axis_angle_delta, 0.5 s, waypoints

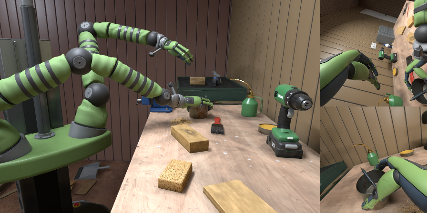R 385 627 41, -27 78 -57, 86 46 22, 87, tips 17 -8 147, 23 94 144, 6 95 143. L 334 602 281, 62 44 -65, -77 51 -38, 19, tips 14 -24 147, 23 -58 144, 6 -58 144. Camera 1052 -286 335, -70 67 -24, 69 72 0

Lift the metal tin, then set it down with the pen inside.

right position: 0.0 0.0 -0.2; rotation: 0.47 0.88 0.07 0.2; gripper: 5.1; thumb: -0.2 1.9 0.2; index: -0.2 -2.0 -0.1; middle: 0.1 -1.2 0.0
left position: 0.0 0.1 0.0; gripper: 1.9; thumb: 0.0 0.0 0.0; index: 0.0 0.0 0.0; middle: 0.0 0.0 0.0
